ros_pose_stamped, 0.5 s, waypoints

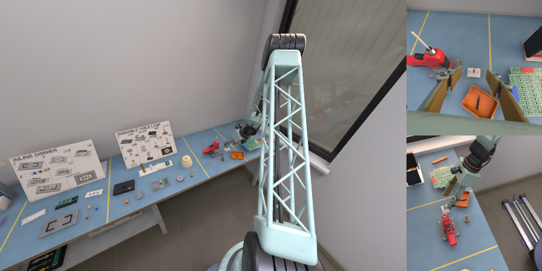R 763 -475 95, 55 0 -83, -7 -100 -5, 80. Camera 57 169 866, 71 -38 -59, -47 -88 0
pose: {position: {x: 0.7628, y: -0.4754, z: 0.0954}, orientation: {x: -0.957, y: 0.043, z: -0.288, w: 0.015}}
gripper: {position: 0.0797}

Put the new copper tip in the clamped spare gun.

pose: {position: {x: 0.7761, y: -0.4726, z: 0.0933}, orientation: {x: -0.951, y: 0.032, z: -0.307, w: -0.010}}
